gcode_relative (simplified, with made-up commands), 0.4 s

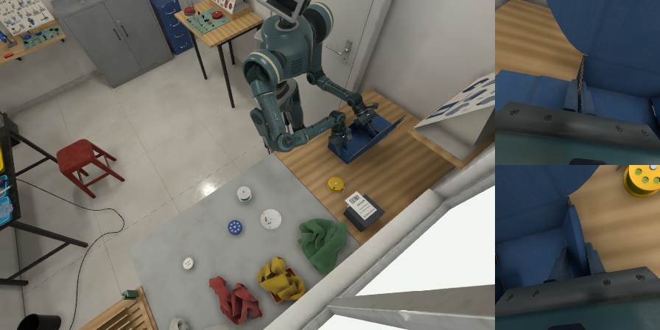R 462 -92 44, 42 -10 -90, -29 -96 -3, 30. L 542 103 53, 81 -21 -54, -26 -97 -1, 2. Base. Camera 601 -867 1116, -40 33 -86, 77 63 -11

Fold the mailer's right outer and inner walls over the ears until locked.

T1 G91 G1 X-1.0 Y-1.0 Z2.0 A0.3 B0.1 C0.1 S16.5
T2 G91 G1 X0.0 Y0.0 Z0.0 A0.0 B0.0 C0.0 S0.0
